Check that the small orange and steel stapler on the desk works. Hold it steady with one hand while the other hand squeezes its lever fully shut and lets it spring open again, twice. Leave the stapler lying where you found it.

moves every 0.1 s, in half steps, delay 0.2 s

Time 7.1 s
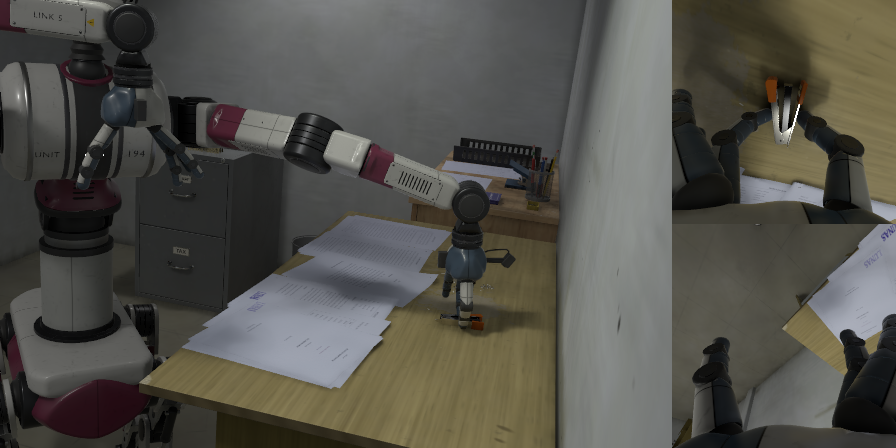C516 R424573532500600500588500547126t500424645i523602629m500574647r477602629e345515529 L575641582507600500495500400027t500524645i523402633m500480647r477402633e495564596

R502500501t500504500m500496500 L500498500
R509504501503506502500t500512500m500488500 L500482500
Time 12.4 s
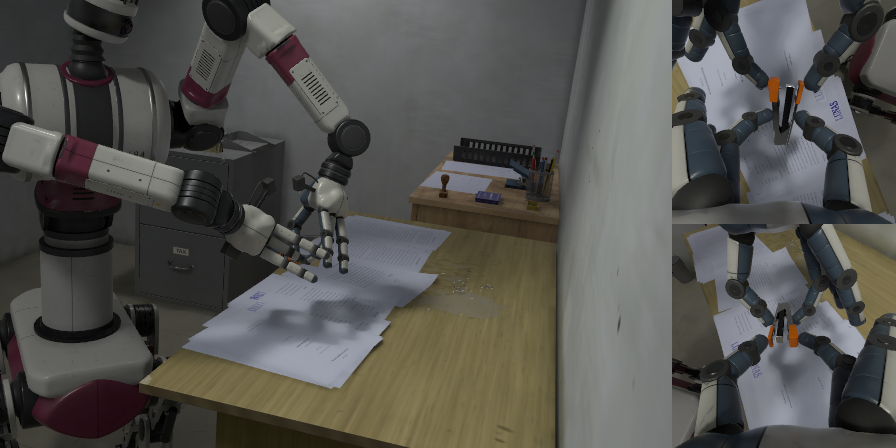C516 R486610565560554559570501429034t500472645i523599632m500524646r477599632e374560525 L494613574471591472431500573024t500522645i523411639m500480646r477411639e454504598

Ri500495503r500495503
Rt500503500i500494504r500494504
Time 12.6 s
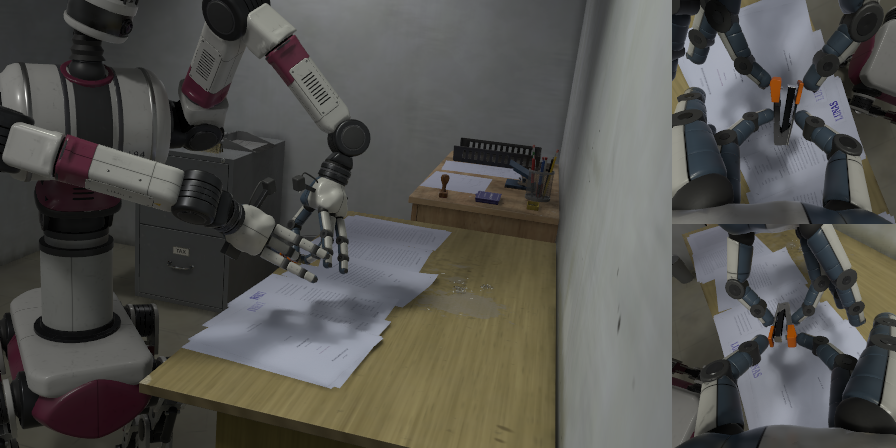C516 R486610565560554559570501429031t500473644i523597634m500522645r477597634e374560525 L494613574471591472431500573023t500522645i523411639m500481646r477411639e454504598

Rt500505499m500494499 Lt500495499i500500499m500508498r500500499
Rt500512497i500497502m500483495r500497502 Lt500488496m500518494
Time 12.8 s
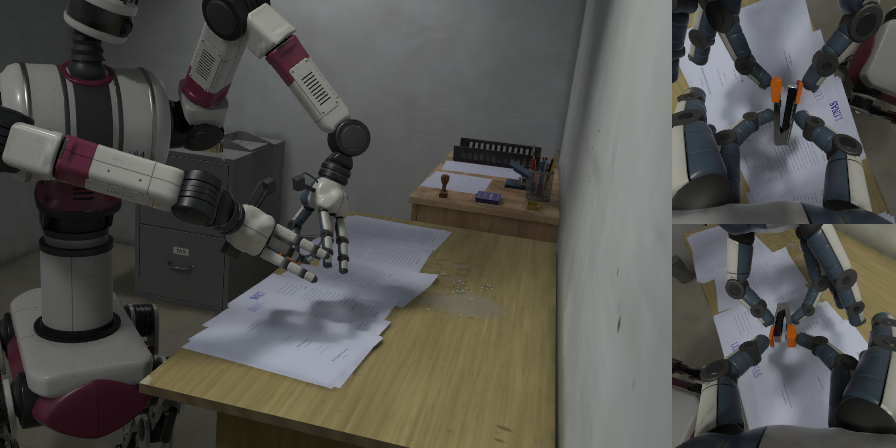C516 R486610565560554559570501429030t500474644i523595635m500521646r477595635e374560525 L494613574471591472431500573022t500521645i523411639m500481646r477411639e454504598

Rt500520493i500496503m500472488r500496503 Lt500480492i500502501m500529487r500502501
R499500502t500522492i500493504m500471486r500493504 Lt500479490i500505503m500531484r500505503
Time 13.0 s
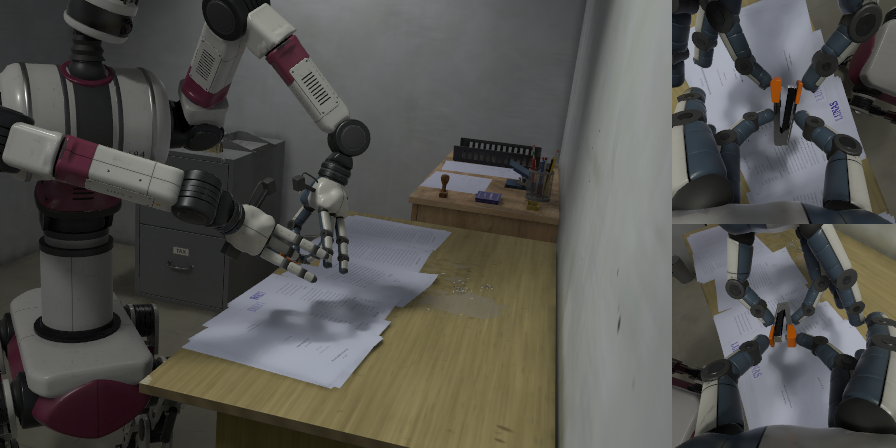C516 R486610566560554559570501429029t500474644i523591638m500521646r477591638e374560525 L494613574471591472431500573022t500521645i523411639m500482646r477411639e454504598

R495500504t500523491i500493504m500470485r500493504 Lt500478490m500531484
R494500505i500494503r500494503 Li500507504m500531484r500507504
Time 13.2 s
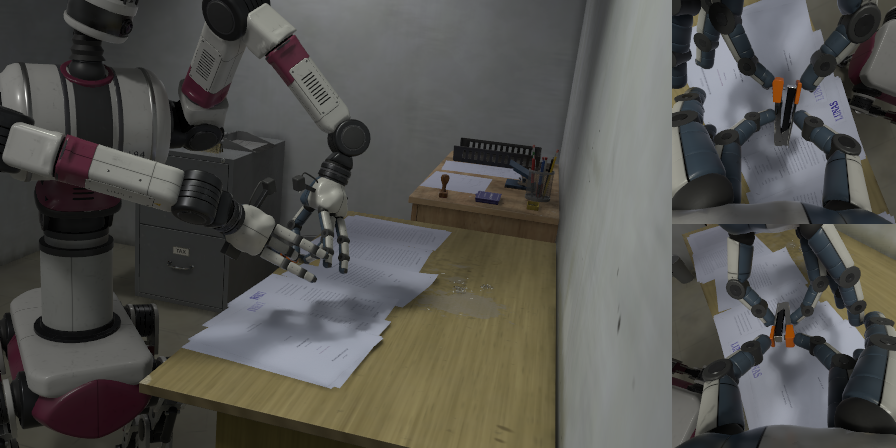C516 R486610566560554559570501429023t500476644i523590639m500518645r477590639e374560525 L494613574471591472431500573018t500520644i523411639m500484646r477411639e454504598

R494500505i500494503m500471486r500494503 Li500507503r500507503
Ri500495503 Lr500506503
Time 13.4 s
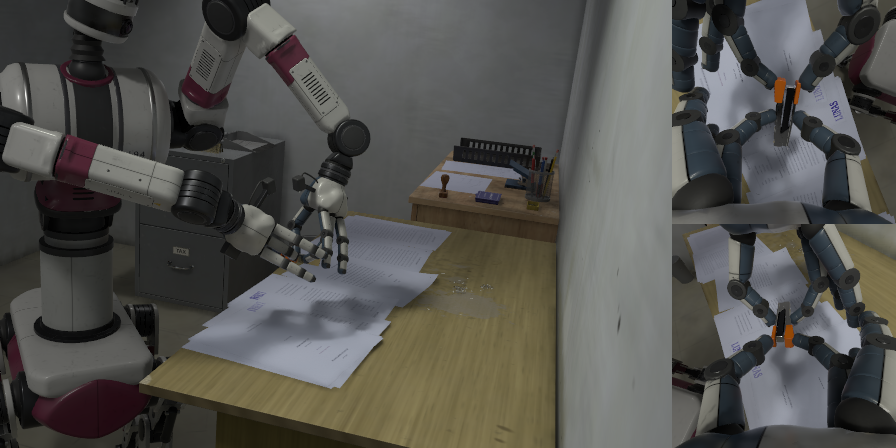C516 R485610566560554559570501429019t500479644i523585642m500516645r477585642e373559525 L494613574470591472432500573016t500519644i523415641m500485645r477415641e454504598

hold
Rt500517493i500497501m500473486r500497501
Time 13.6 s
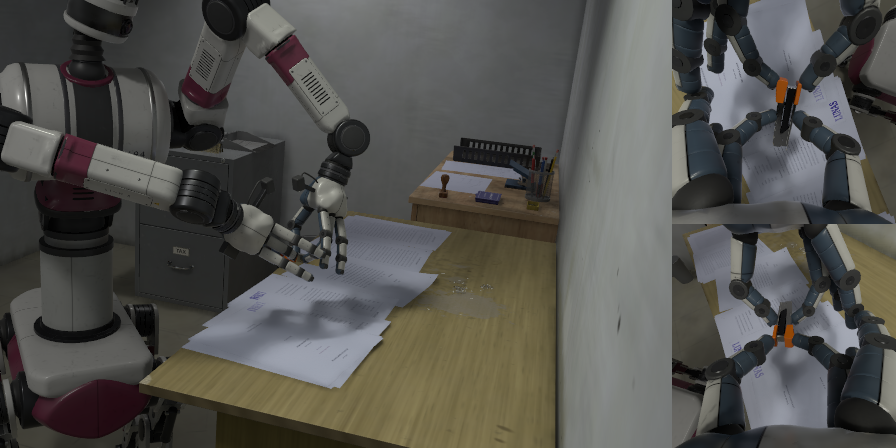C516 R485610566560554559570501429016t500481643i523582643m500515645r477582643e373559524 L494613574471591472432500573016t500519644i523419643m500485646r477419643e454504598

hold
hold
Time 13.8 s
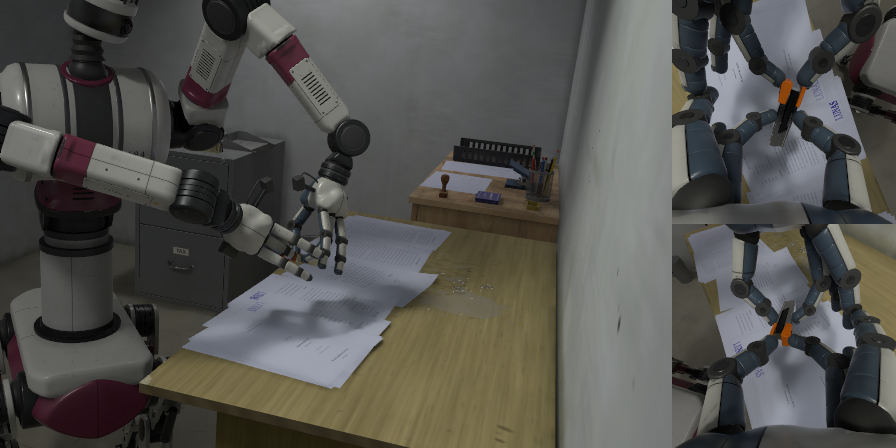C516 R484610566560554559570501429010t500484642i523579645m500512644r477579644e373559524 L494613574471591472432500573016t500519644i523422644m500485646r477422645e454504598

R502500501t500509497i500500501m500486494r500501500 Lt500484494i500501501m500522490r500501500
R504500498t500500499i500499501m500500499 Lt500489496m500515494
R504500498t500499500i500500501m500501500 Lt500492498m500511496
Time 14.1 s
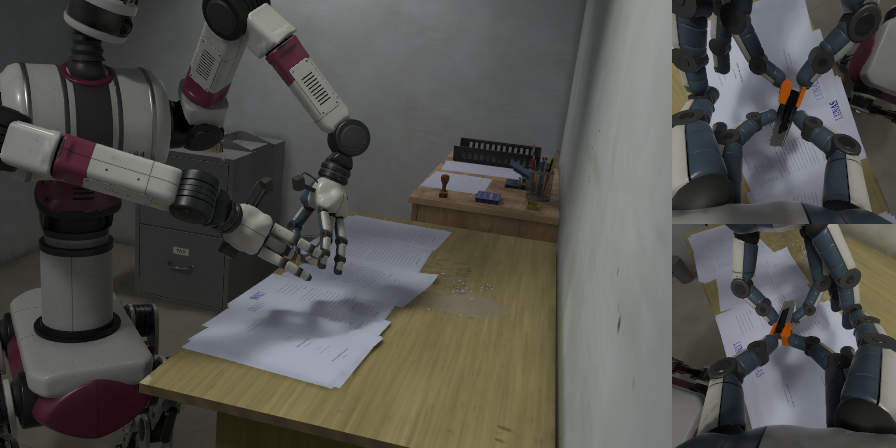C516 R484610566560554559570501429010t500484643i523579644m500512644r477577645e373559524 L494613574471591472432500573016t500519644i523422644m500485646r477422645e454504598

R506502499t500498499i500500499m500500499 Lt500493498m500509497
Rt500497499i500501499m500500499 Lt500495499i500499500m500507498r500499500
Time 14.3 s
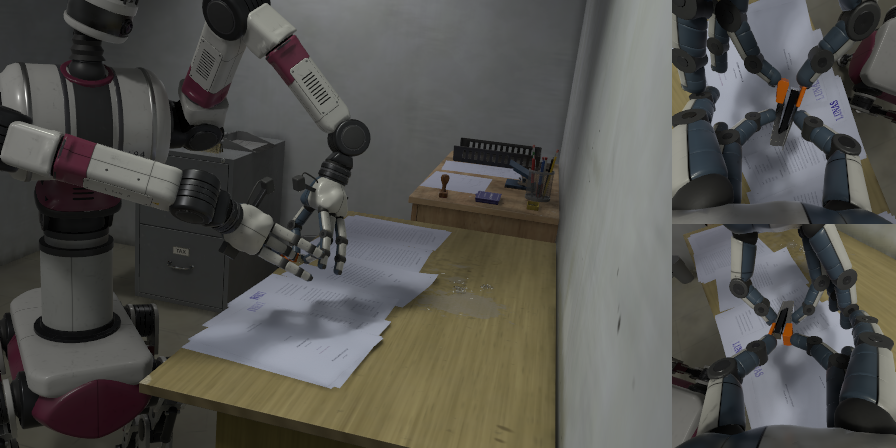C516 R485610566560554559570501429016t500482643i523579645m500516645r477579645e373559524 L494613574471591472432501573019t500520644i523422645m500483646r477423645e454504598

R504500501t500492500i500507496m500508500r500507496 Lt500496499i500496498m500506498r500496499
R503500500t500483502i500515491m500517501r500514492 Lt500496499i500493497m500505498r500493497
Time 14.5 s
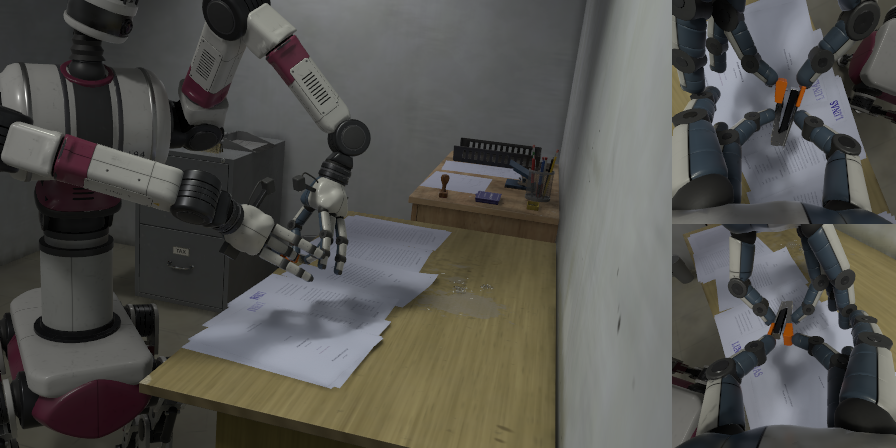C516 R485610565560554559570501429018t500481643i523579645m500517645r477579645e373559525 L494613574471591472432500573020t500520645i523423645m500483647r477423645e454504598

Rt500480502i500516490m500517501r500514492 Lt500497499i500491495m500504499r500491496
Rt500481502i500515490m500510501r500513491 Li500491495r500491495
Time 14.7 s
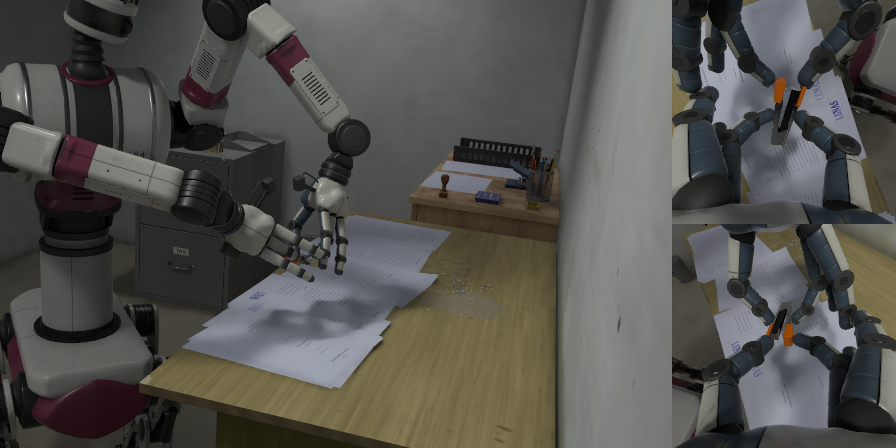C516 R485610565560554559570501429025t500478642i523582643m500520645r477582643e374560525 L494613574471591472432500573022t500521645i523421644m500482647r477420644e454504598

Rt500492501m500503501r500511492 Lt500498499i500491495m500505499r500492495
Rt500501501i500507495r500509493 Li500492495r500493495
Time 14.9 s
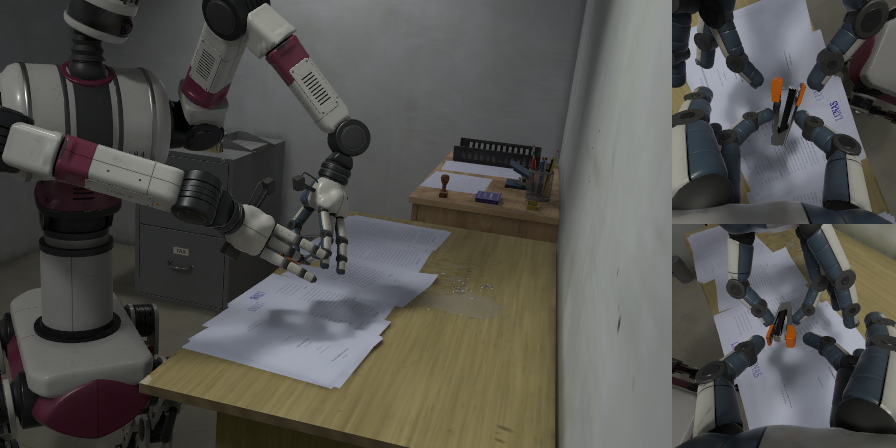C516 R486610565560554559570501429048t500466644i523593636m500532646r477592638e374560525 L494613574471591472432500573023t500521645i523415642m500480647r477414642e454504598

Rt500505500 Li500494496m500505498r500494496
Ri500502498 Li500496497r500495496
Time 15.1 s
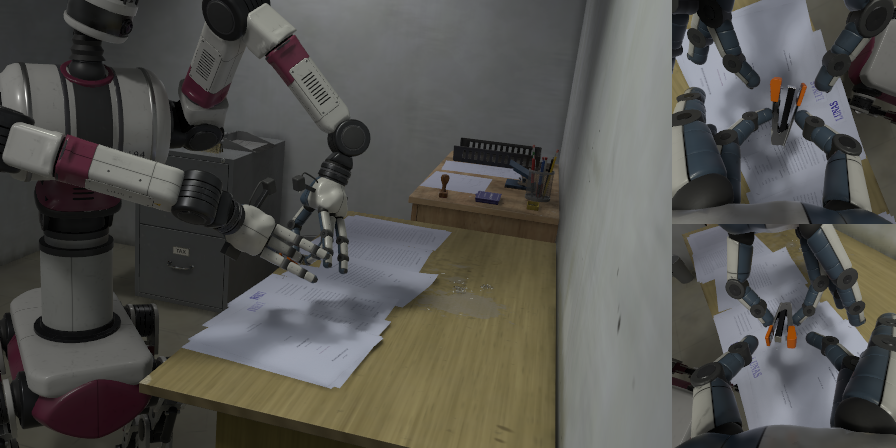C516 R486610565560554559570501429055t500460645i523600632m500533646r477599633e374560525 L494613574471591472432500573025t500522645i523409638m500480648r477410639e454504598

Ri500502498 Li500497497r500496497
Rr500501499 Li500497498m500505499
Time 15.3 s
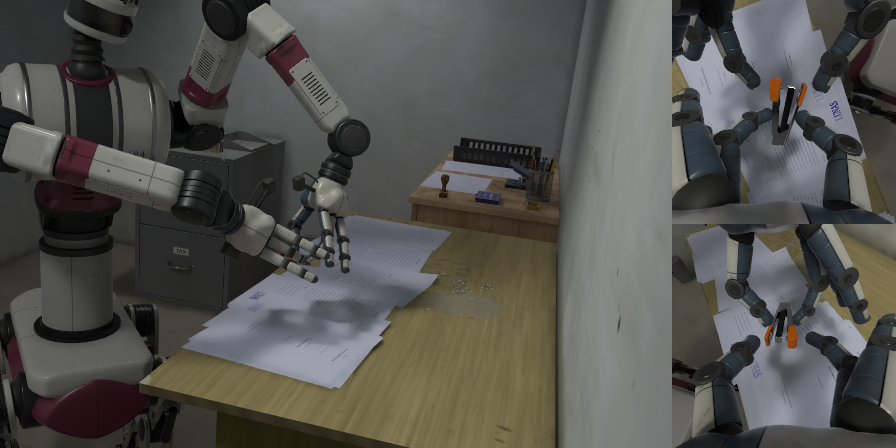C516 R486610565560554559570501429052t500463645i523601631m500533647r477601630e374560525 L494613574471591472431500573025t500522645i523406636m500480648r477406636e454504598

Ri500503497 Lr500497498
R500500500500502500500i500502498m500499500 Lt500496499m500507498
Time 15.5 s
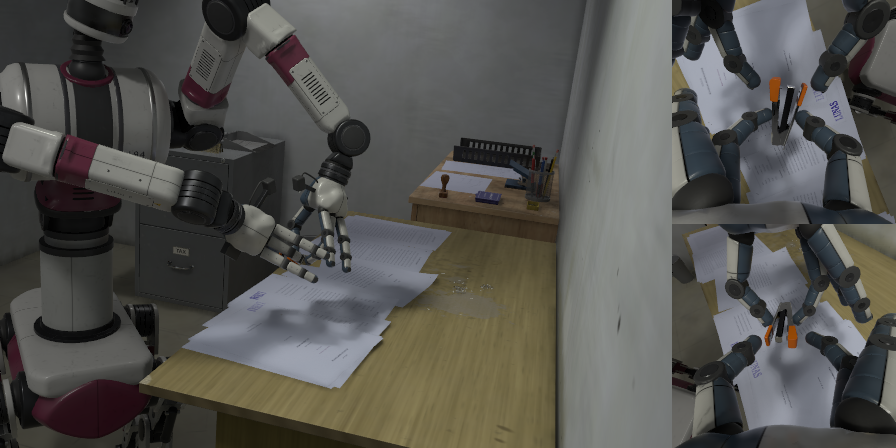C516 R486610565560554559570501429051t500464645i523600631m500533647r477602630e374560525 L494613574471591472431500573025t500522645i523405635m500479647r477404635e454504598

R499500502498504499500t500504500i500501499m500494499r500498502 Lt500495499m500509497r500502501
R498500503498506499500t500502500i500502498m500499500r500501500 Li500501501m500510497r500504503
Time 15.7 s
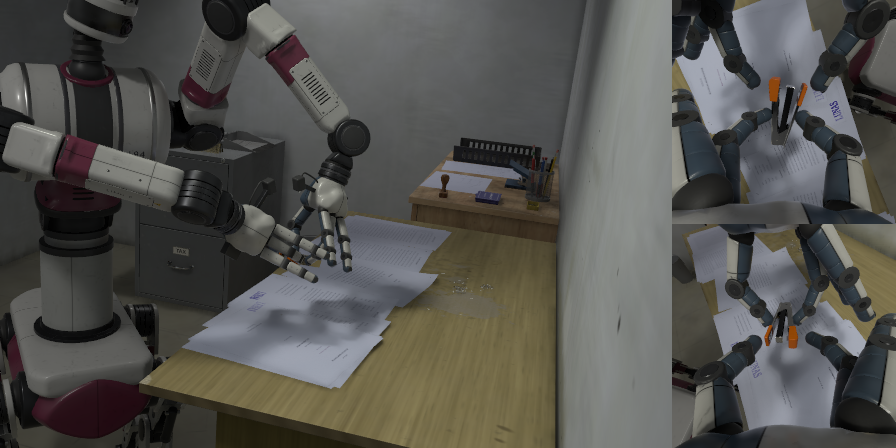C516 R486610565560554559570501429050t500465645i523601631m500533647r477602629e374560525 L494613574471591472431500573026t500522645i523402633m500479648r477402633e454504598

R496500502498508499500t500504499i500502498m500495499r500499501 Li500502501r500505504
R497500500498508499500t500501500i500504496m500502500r500500499 Lm500508498r500505504
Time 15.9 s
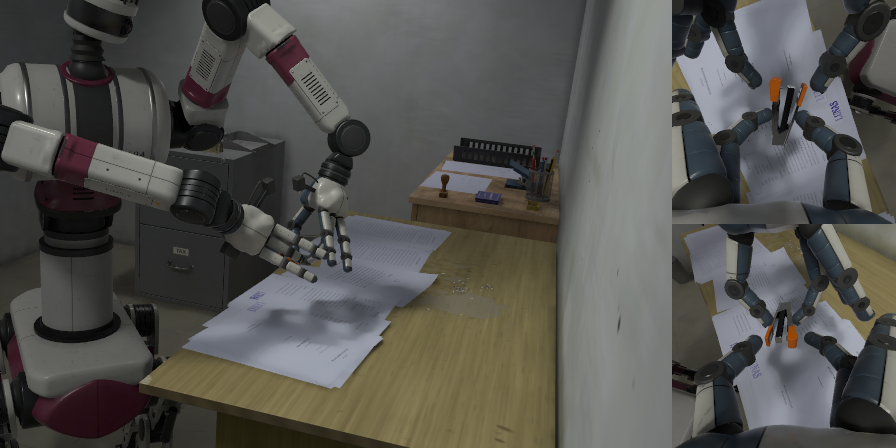C516 R485610566561554558569500427046t500466645i523600632m500530646r477602630e373559525 L494613574471591472431500573025t500522645i523402634m500480647r477404634e454504598

Rt500499500i500504496r500501499
Rt500499501 Li500505503r500502501
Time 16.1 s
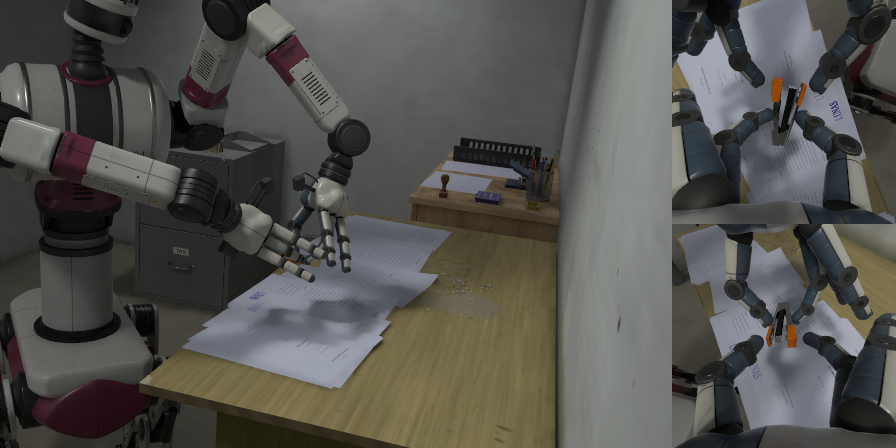C516 R485610566563554555566499425044t500467645i523599632m500529646r477601630e372558524 L494613574471591472431500573024t500522645i523404635m500481647r477406636e454504598

Rt500499500r500504496 Li500506504
Rt500505500i500503497m500496500r500502498
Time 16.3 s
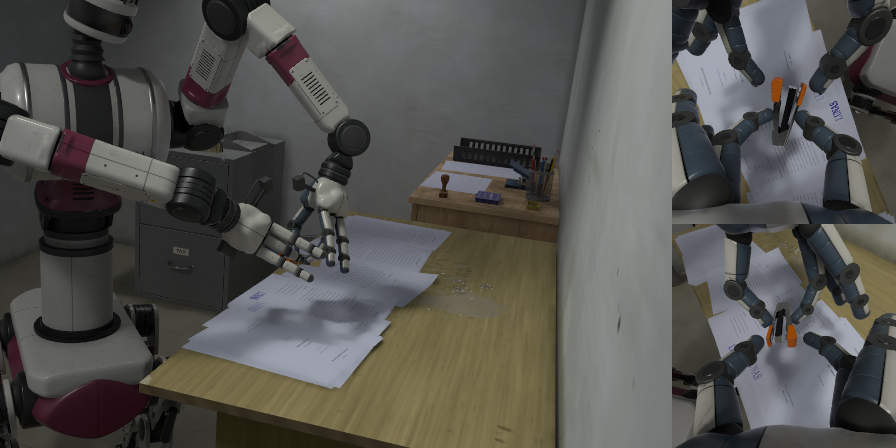C516 R485610566564554555566499424046t500467645i523600632m500531646r477600632e372557524 L494613574471591472431500573024t500522645i523405635m500481647r477409638e454504598

Li500503502r500502501
Rm500496500
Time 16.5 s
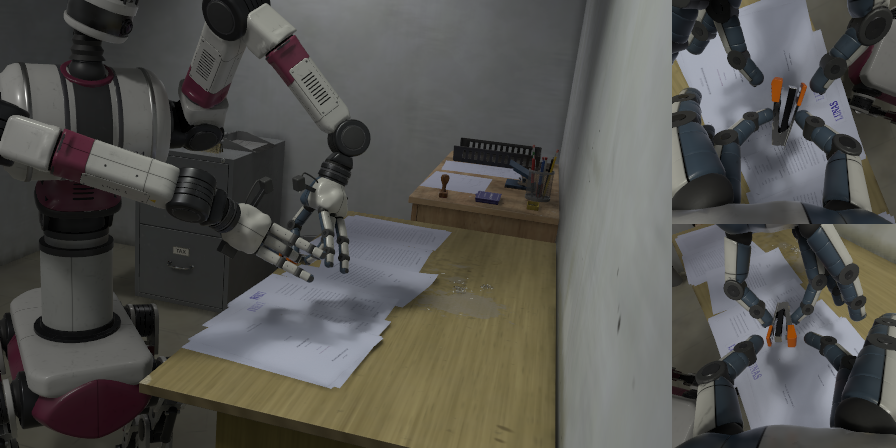C516 R485610566564554555566499424047t500467645i523600632m500531646r477601631e372557524 L494613574471591472431500573024t500522645i523409638m500481647r477409638e454504598

Rt500505500m500496500
Rt500505500m500496500
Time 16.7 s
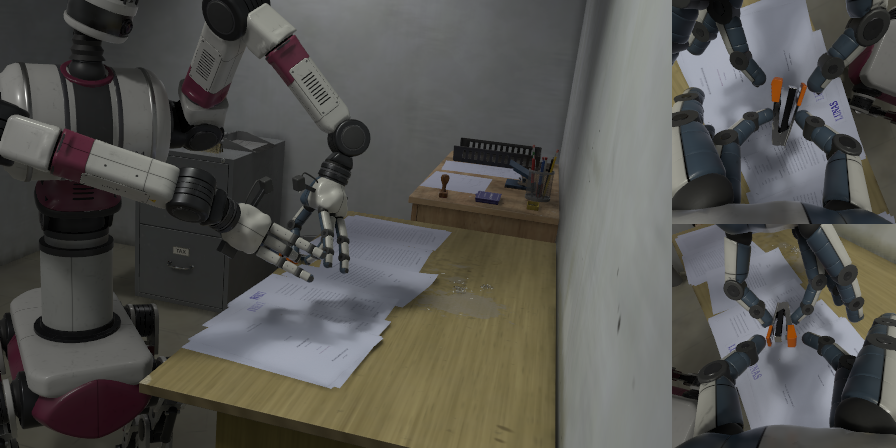C516 R485610566564554555566499424040t500470645i523599632m500528646r477600632e372557524 L494613574471591472431500573024t500522645i523410639m500481647r477410639e454504598

Rt500499500m500496500
Rt500498500m500496500
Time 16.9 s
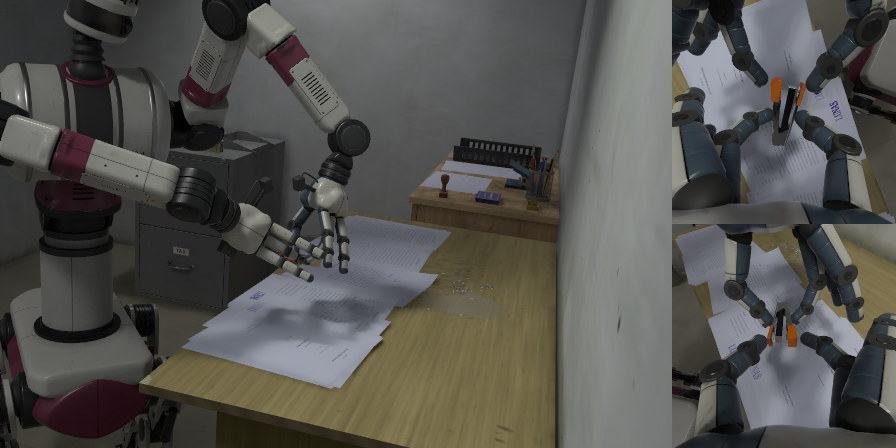C516 R485610566564554555566499425037t500472645i523599632m500526646r477600632e372557524 L494613574471591472431500573023t500522645i523411639m500481647r477411639e454504598

Rm500496500
Rm500496500
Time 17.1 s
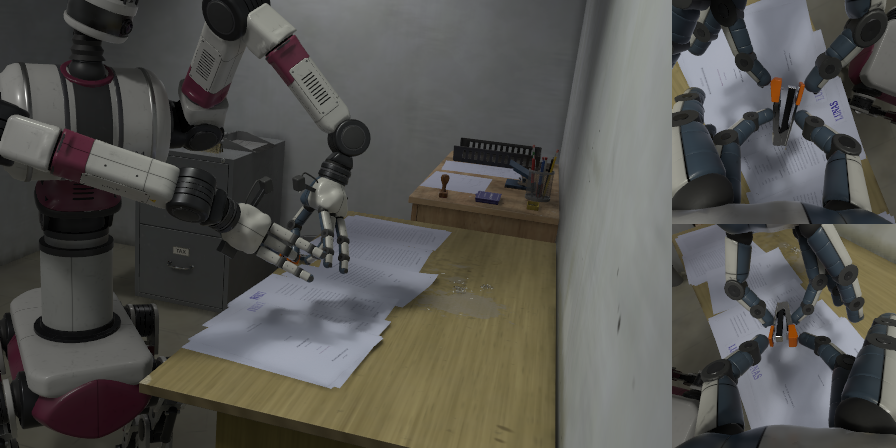C516 R485610566564554555566499425034t500472645i523599632m500524646r477600632e372557524 L494613574471591472431500573023t500521645i523411639m500481647r477411639e454504598

Rm500496500
Rt500502500m500499500
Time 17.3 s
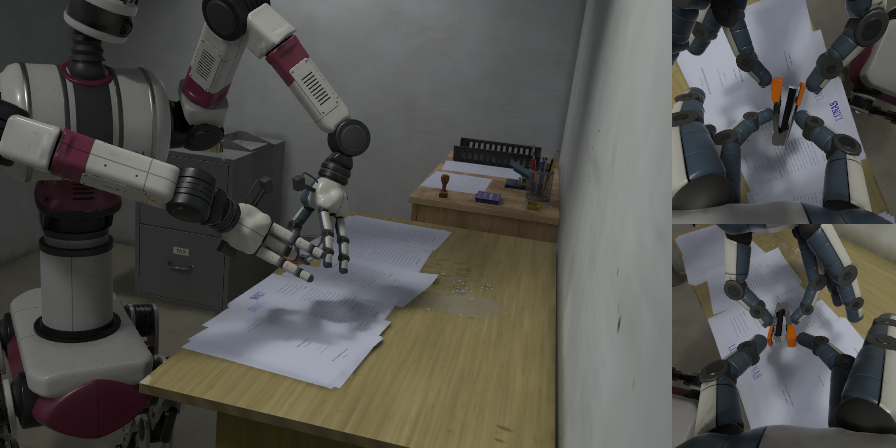C516 R485610566564554555566499424034t500471645i523599632m500522646r477600632e372557524 L494613574471591472431500573023t500522645i523411639m500481647r477411639e454504598

Rt500505499i500501499m500496499r500500499
Ri500499501r500498501
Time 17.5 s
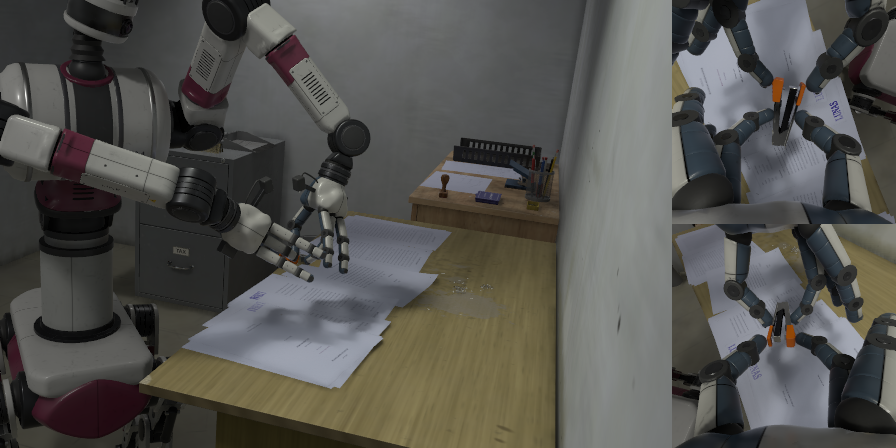C516 R485610566564554555566499424032t500470645i523599632m500521646r477600632e372557524 L494613574471591472432500573022t500522645i523411639m500481647r477411639e454504598

Ri500498502m500495498r500497502
Rt500504499i500498501m500495498r500499501
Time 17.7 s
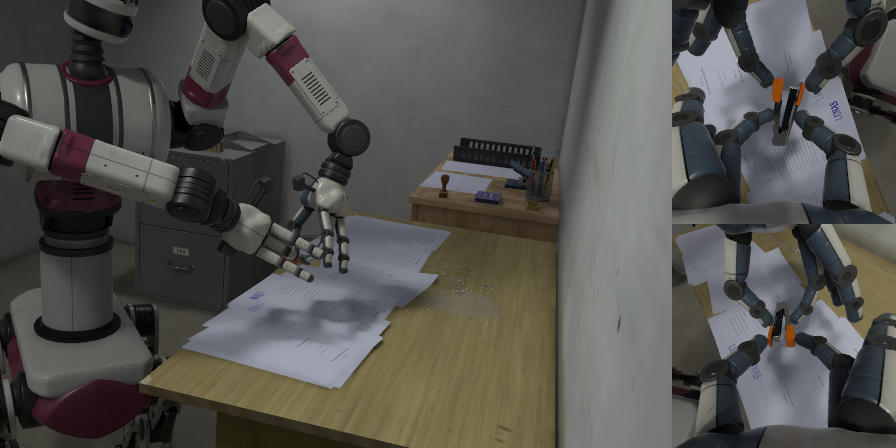C516 R485610566564554555566499424030t500472645i523598633m500520646r477598633e372557524 L494613574471591472432500573022t500521645i523411639m500482647r477411639e454504598

Ri500498501m500495499r500501499
Ri500499501
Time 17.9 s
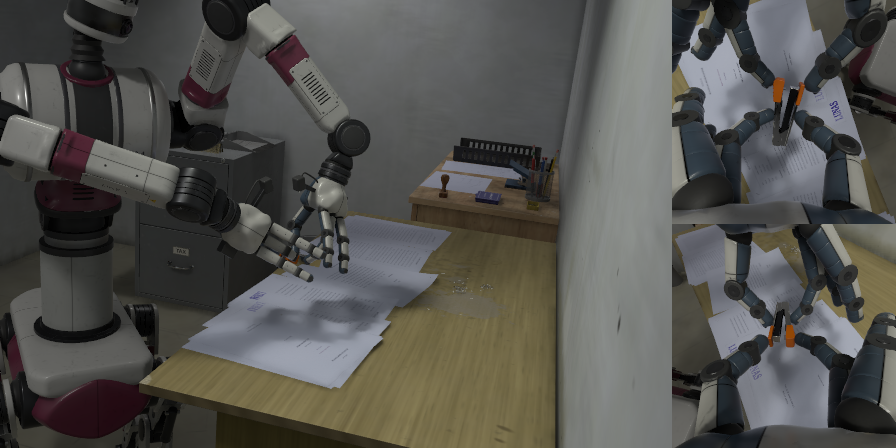C516 R485610566564554555566499425029t500473645i523597634m500520646r477594637e372557524 L494613574471591472431500573022t500521645i523411639m500482647r477411639e454504598

Rt500509498i500496503m500488496 Lt500490497m500514495r500499500
Rt500517495i500495503m500476490r500497502 Lt500482493i500501501m500525488r500501501
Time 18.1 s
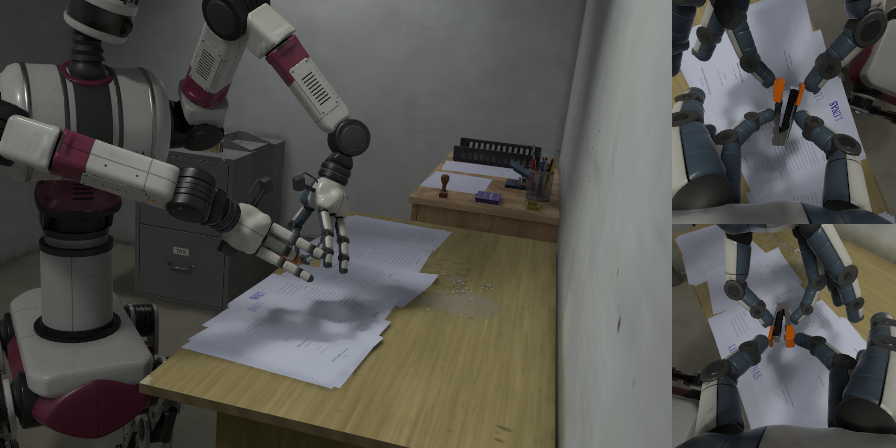C516 R485610566564554555566499425029t500473645i523595635m500519646r477594636e372557524 L494613574471591472432500573022t500521645i523411639m500482647r477411639e454504598

R499500502t500523492i500496503m500469484r500494504 Lt500476489i500505503m500533482r500505503
R497500505i500495503r500493504 Li500507504m500533482r500504503
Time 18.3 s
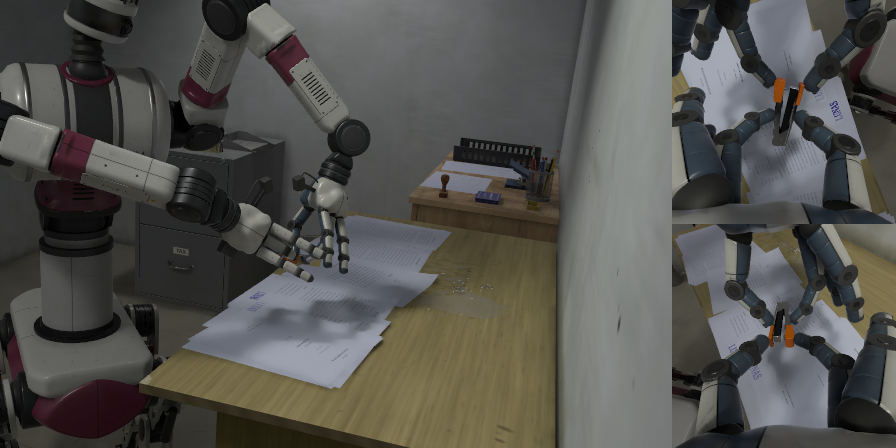C516 R485610566564554555566499425025t500474644i523594637m500518646r477595635e372557524 L494613574471591472432500573020t500520645i523411639m500483647r477410639e454504598

R497500505t500522492i500493504m500470485r500493504 Li500507504r500505503
R496500509t500518493i500495503m500476488r500493504 Li500506503
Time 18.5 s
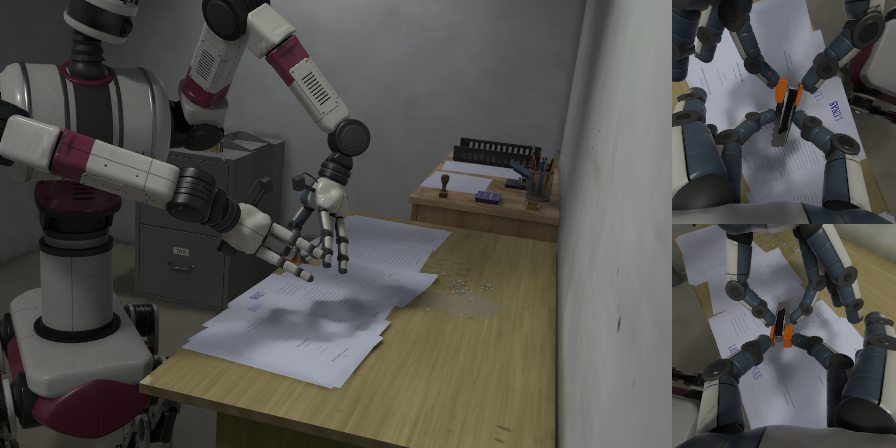C516 R485610566564554555566499425018t500478643i523591638m500514645r477591638e372557524 L494613574471591472432500573017t500519644i523413640m500484646r477413641e454504598

R496502509i500494503r500493504 Li500505502r500501500
Ri500495503m500476488r500493504 Lm500531484r500501500
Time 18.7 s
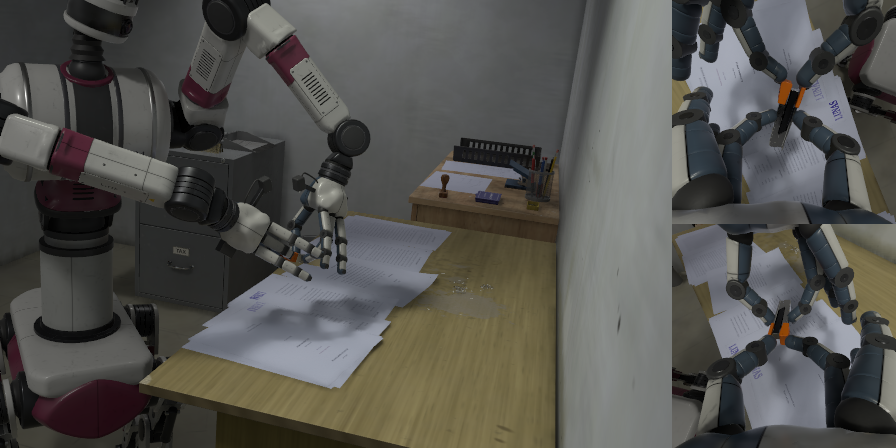C516 R485610566564554554565499424008t500482643i523586641m500509642r477587640e372556524 L494613574471591472432500573016t500519644i523417643m500485646r477415642e454504598

Rr500494503 Li500502501r500502501
Ri500496502 Lr500504502
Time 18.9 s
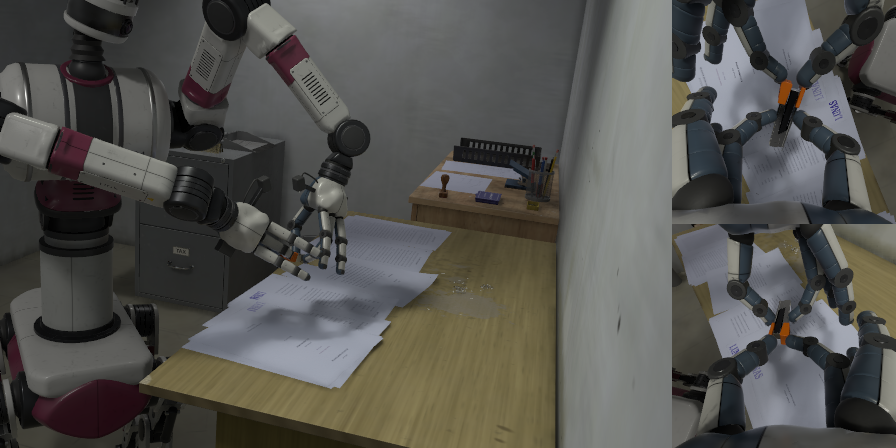C516 R484610566564554554565499424008t500483643i523584642m500509643r477583643e371556524 L494613575470591472432500573016t500519644i523421644m500485646r477416643e454504598

hold
hold
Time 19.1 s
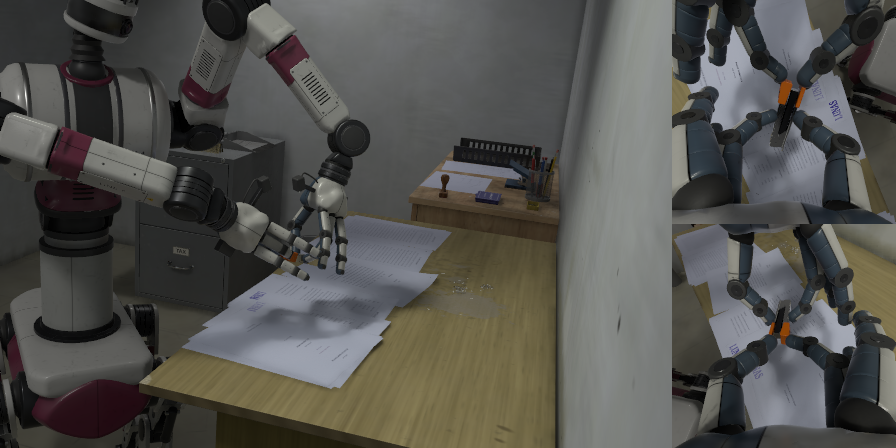C516 R484610566564554554565499424008t500483643i523582644m500509643r477579645e371556524 L494613574471591472432500573016t500519644i523421645m500485646r477417643e454504598

R501502506t500514494i500502499m500479490r500502499 Lt500483493i500501501m500523489r500502501
R502502504t500502498i500512493m500496498r500511494 Lt500488496m500516494r500502501
R503502502t500488501i500519488m500516503r500517490 Lt500491497m500511496
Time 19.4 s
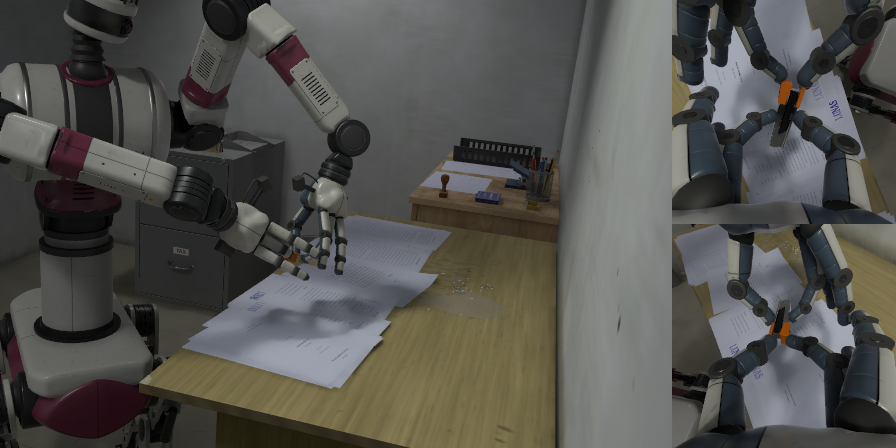C516 R484610566564554554565499424008t500483643i523579645m500509643r477578645e371556524 L494613575471591472432500573016t500519644i523422645m500485646r477420644e454504598

R503502502t500494502m500512504r500517489 Lt500493498i500501500m500508497
R505502503t500486502i500513490m500521504r500514490 Lt500493498i500500499m500507498
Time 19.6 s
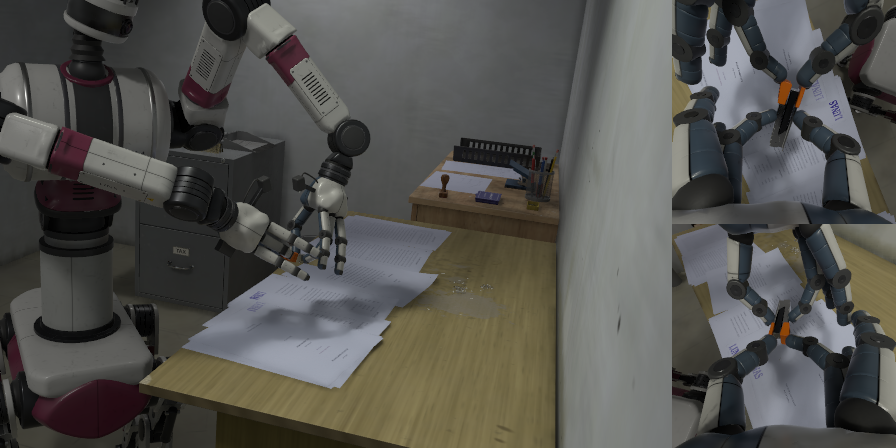C516 R484610566564554554565499424010t500482643i523582643m500510643r477581644e371556524 L494613574471591472432500573017t500520644i523422645m500485646r477421645e454504598

Rt500485501m500524501r500510492 Lt500495498i500497498m500506498r500498499
Rt500488500i500505496m500520499 Lt500496499i500493496m500506498r500494497
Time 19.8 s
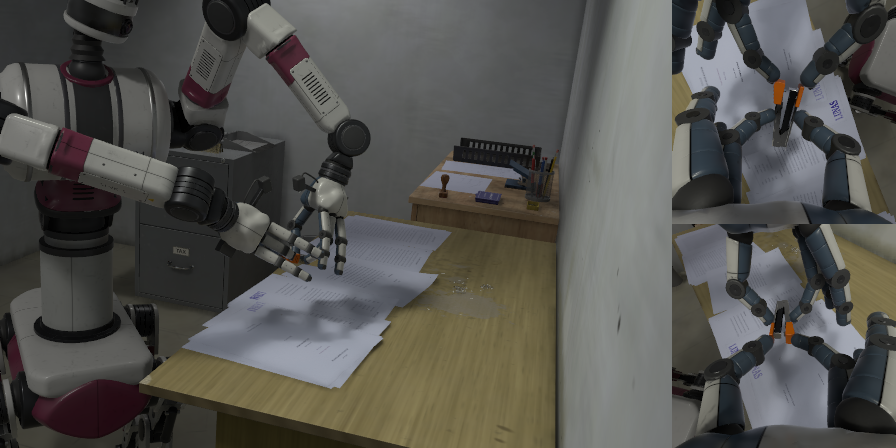C516 R485610566564554554565499424024t500477644i523595635m500519645r477593637e372556524 L494613574471591472432500573020t500521645i523423646m500483647r477421645e454504598

Rm500507500 Li500490495m500505498r500491495
Rm500498500r500501499 Lt500497499i500490495r500490494
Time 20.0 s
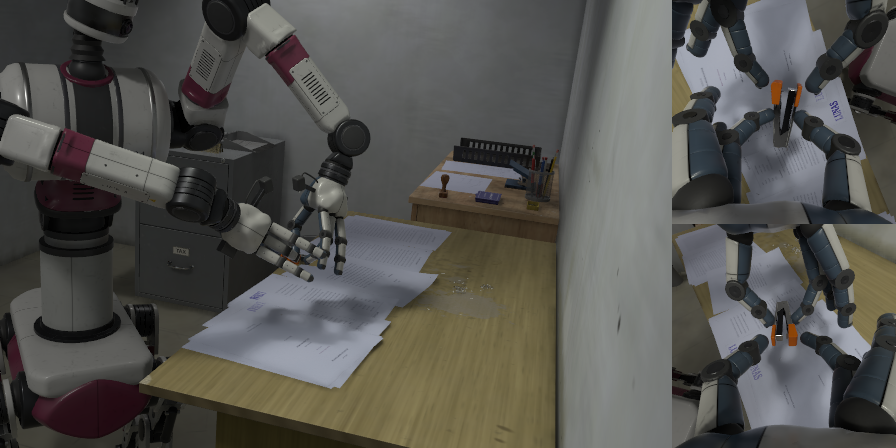C516 R485610566564554555566499425043t500470645i523600631m500531647r477600631e372557524 L494613574471591472432500573021t500521645i523422645m500482647r477421645e454504598

R498498499t500497500m500497500 Li500491495r500491495
R492494494m500498500 Lt500497499i500493495m500505498r500493495
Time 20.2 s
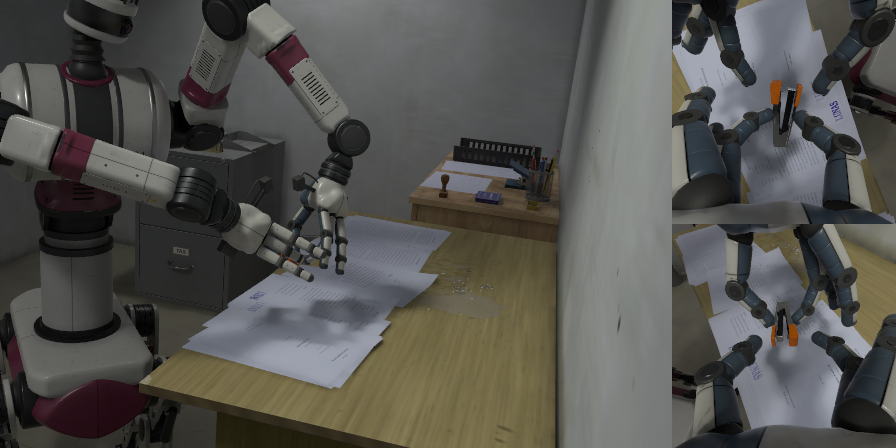C516 R485610566564554555566499425059t500464645i523603629m500541646r477602629e372557524 L494613574471591472432500573022t500521645i523417642m500481647r477417643e454504598

R485488487t500497500m500501500 Lt500497499i500494496m500505499r500495496
R483486486m500501500 Li500495497r500494495
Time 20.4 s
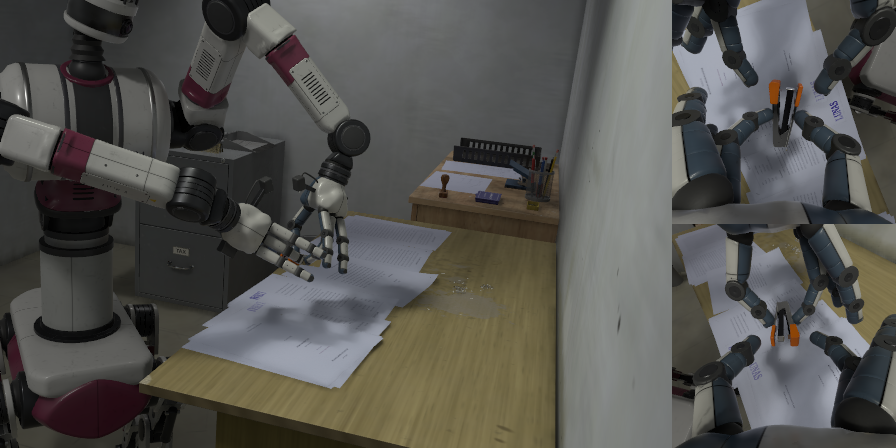C516 R485610566564554555566499425057t500463645i523603629m500538647r477603629e372556524 L494613574471591472431500573023t500521645i523411639m500480647r477410639e454504598

R485488487 Li500496497
Li500497498
